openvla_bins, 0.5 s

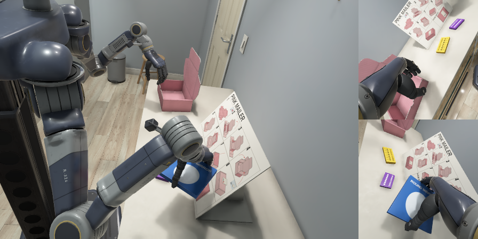R 25 152 663, -15 82 56, 55 -40 73, 96, tips 16 -21 118, 22 114 120, 4 113 121, -12 113 119, -27 102 103. L -124 -193 1093, -15 81 56, -87 -38 32, 44, tips 15 -17 125, 21 -76 126, 4 -76 125, -13 -77 121, -27 -79 110. Base. Camera 660, 15 -81 -56

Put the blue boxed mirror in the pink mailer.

119 102 156 131 114 119 255 128 128 128 128 128 128 128 128 128 128 128 128 128 128 128 128 128 128 128 128 128 117 128 128 128 128 128 128 128 128 128 128 128 128 128 128 128 128 128 128
